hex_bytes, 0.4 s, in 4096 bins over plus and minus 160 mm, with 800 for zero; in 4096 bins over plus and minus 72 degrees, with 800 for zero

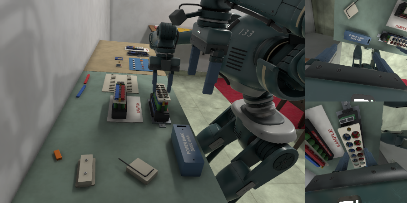R 69 314 719, 3 98 -20, 99 0 12, 45. L 132 166 466, 0 100 0, -12 0 99, 110. Base. Camera 417, 5 46 89, 99 -11 0

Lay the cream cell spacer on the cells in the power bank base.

8227FC878800800800AB0800800800800800800000800800800
